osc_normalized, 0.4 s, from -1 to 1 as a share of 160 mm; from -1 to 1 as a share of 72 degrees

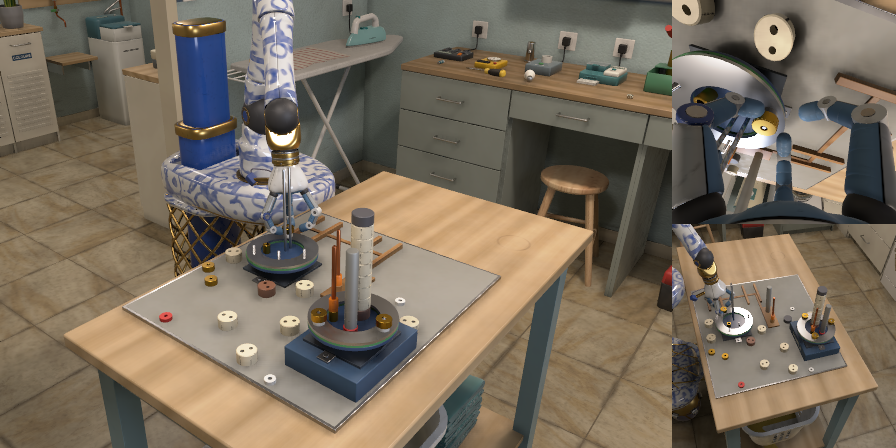R 352 -231 888, 19 -11 -98, 26 96 -6, 39, tips 0 -31 134, 22 13 133, -23 13 133. Base. Camera 1192 -1188 1538, -54 72 -45, 80 61 1

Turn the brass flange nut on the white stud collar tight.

[-0.050, -0.126, 0.000, 0.000, 0.000, 0.000, 0.50, 0.000, 0.003, 0.004, 0.000, 0.000, 0.000, 0.000, 0.000, 0.000, 0.000, 0.001, 0.001]
